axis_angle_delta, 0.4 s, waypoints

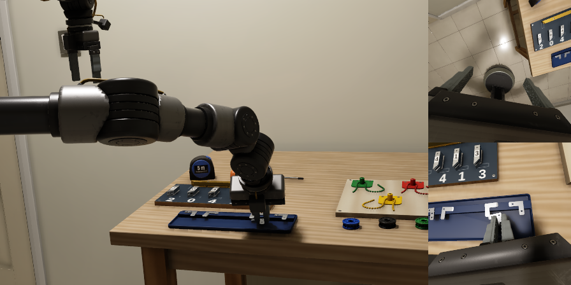R 744 -384 25, 43 39 -81, 68 -73 1, 9. L 619 134 323, 0 0 -100, 0 -100 0, 110. Camera -91 -1304 476, 60 77 -22, 78 -63 -7

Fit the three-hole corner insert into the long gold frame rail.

right position: 0.0 -0.2 3.9; rotation: -0.36 0.92 0.12 0.1; gripper: 0.0
left position: 0.0 0.0 0.0
